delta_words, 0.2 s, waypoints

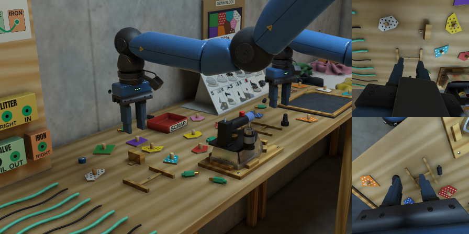R 340 434 1384, 0 100 0, -88 0 -48, 42. L -118 394 1070, 0 100 0, 77 0 63, 33. Base. Camera 536, -1 33 95, 100 2 0

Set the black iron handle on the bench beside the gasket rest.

R left 31 up 11 near 43 cw 10 open 13 L right 0 B500500500
